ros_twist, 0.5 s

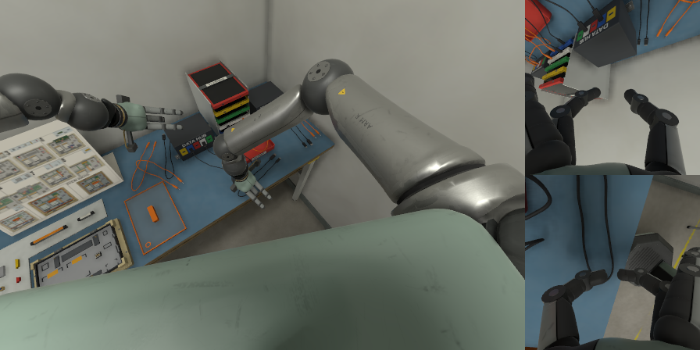R 450 -12 33, 4 -12 -99, -75 -66 5, 12, tips 0 -16 129, 23 100 132, 0 14 130, -23 99 133. L 642 266 294, 65 -15 -75, 22 98 0, 34, tips 0 27 145, 23 -102 129, 0 -25 146, -23 -103 129. Base. Camera 120 -10 756, 47 -9 -88, -19 -98 0

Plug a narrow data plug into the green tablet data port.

right_twist: {linear: {x: 0.002, y: -0.007, z: -0.019}, angular: {x: 0.00, y: 0.00, z: -0.01}}
right_gripper: {position: 0.012}
right_thumb: {thumb_x: 0.000, thumb_y: 0.000, thumb_z: 0.000}
right_index: {index_x: 0.000, index_y: 0.000, index_z: 0.000}
right_middle: {middle_x: 0.000, middle_y: 0.000, middle_z: 0.000}
right_ring: {ring_x: 0.000, ring_y: 0.001, ring_z: -0.001}
left_twist: {linear: {x: 0.000, y: 0.000, z: 0.000}, angular: {x: 0.00, y: 0.00, z: 0.00}}
left_gripper: {position: 0.034}
left_thumb: {thumb_x: 0.000, thumb_y: 0.000, thumb_z: 0.000}
left_index: {index_x: 0.000, index_y: 0.000, index_z: 0.000}
left_middle: {middle_x: 0.000, middle_y: 0.000, middle_z: 0.000}
left_ring: {ring_x: 0.000, ring_y: 0.000, ring_z: 0.000}
cmd_vel: {linear: {x: 0.000, y: 0.000}, angular: {z: 0.000}}
